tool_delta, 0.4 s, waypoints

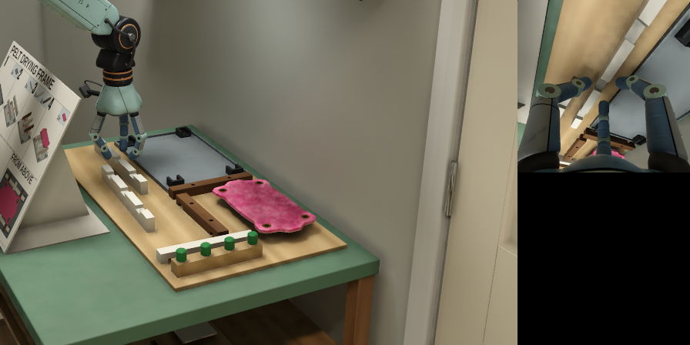R -270 676 1684, 0 100 1, 87 -1 49, 42, tips 0 -29 146, 25 14 147, -25 15 147. Base. Camera 732, 1 39 92, 100 -3 0

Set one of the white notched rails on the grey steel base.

R499500529500499500501t500500501i500500500m500500500 B500500500
